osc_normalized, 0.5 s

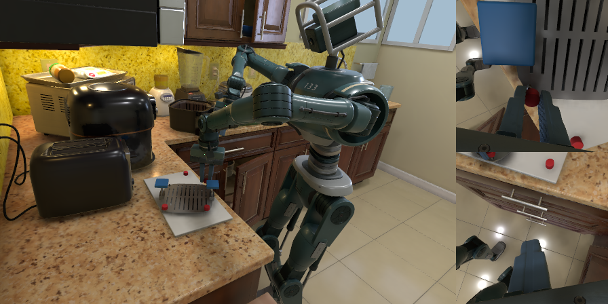R 361 -142 149, 27 34 -90, 78 -62 0, 0. L 449 57 52, 1 0 -100, 95 -31 1, 17. Base. Camera 577 883 549, -21 -88 -42, -98 20 8

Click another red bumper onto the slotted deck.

[0.000, 0.000, 0.000, 0.000, 0.000, 0.000, 1.00, -0.007, 0.022, -0.045, 0.000, 0.003, 0.007, 1.00, 0.000, 0.000, 0.000]
